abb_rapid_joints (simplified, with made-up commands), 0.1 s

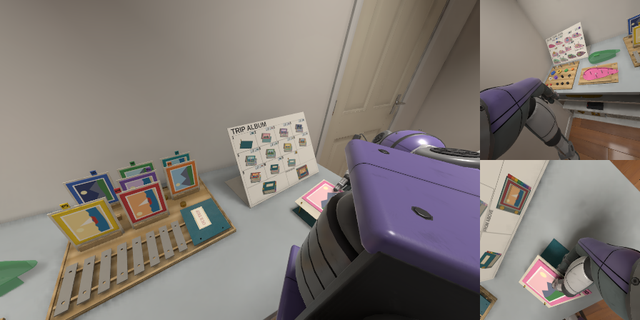R joints 128 128 -108 43 123 -103 36, 24 -628 83, 55 78 -28, -4 -31 -95, 0, tips 16 38 124, 20 54 125, 4 52 125, -12 51 121. L joints 98 119 -23 125 116 -85 21, 290 380 362, 0 0 -100, -100 0 0, 96, tips 15 12 123, 21 -106 124, 4 -106 125, -13 -107 122. Torso joints 380. Base. Head -65 30. Camera 140 -82 464, 36 -79 -50, -91 -42 0
T_ROB_R: MoveAbsJ [128.1,127.8,-107.8,43.2,123.2,-103.4,36.3], v10, fine, tool0;
T_ROB_R: g_MoveTo 0.0;
T_ROB_R: Set_thumb [16.0,38.4,123.7];
T_ROB_R: Set_index [20.2,54.0,125.1];
T_ROB_R: Set_middle [4.2,52.3,124.7];
T_ROB_R: Set_ring [-11.8,50.8,120.7];
T_ROB_L: MoveAbsJ [98.0,118.9,-22.8,125.2,116.3,-84.7,20.5], v10, fine, tool0;
T_ROB_L: g_MoveTo 96.0;
T_ROB_L: Set_thumb [15.0,12.0,123.1];
T_ROB_L: Set_index [21.1,-105.6,124.2];
T_ROB_L: Set_middle [4.0,-106.2,125.3];
T_ROB_L: Set_ring [-12.6,-106.9,121.5];
Set_torso [379.7];
Set_base [0.0,0.0,0.0];
Set_head [-65.2,30.1];

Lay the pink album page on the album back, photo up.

T_ROB_R: MoveAbsJ [125.1,127.1,-107.6,45.7,122.3,-102.7,41.8], v150, fine, tool0;
T_ROB_R: g_MoveTo 0.2;
T_ROB_R: Set_thumb [15.5,45.9,121.2];
T_ROB_R: Set_index [20.2,48.5,123.1];
T_ROB_R: Set_middle [4.2,50.3,124.3];
T_ROB_R: Set_ring [-11.8,51.1,120.7];
T_ROB_L: MoveAbsJ [97.9,118.9,-22.8,125.2,116.2,-84.7,20.5], v10, fine, tool0;
Set_base [0.0,-0.1,0.0];
